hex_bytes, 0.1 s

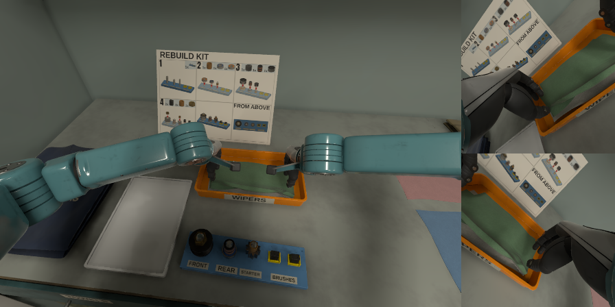R 161 469 382, 0 100 1, 12 -1 99, 25, tips 15 27 125, 21 66 126, 4 67 125. L -47 470 406, 0 100 0, -11 0 -99, 25, tips 15 -26 124, 21 -66 125, 4 -67 125. Base. Head 7 45. Camera 539, 0 70 71, 100 0 0

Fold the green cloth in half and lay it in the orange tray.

7F883C79F800800800BE58008008008008008008008008007F87C6799800800800BCB800800800800800800800800800800800800800800
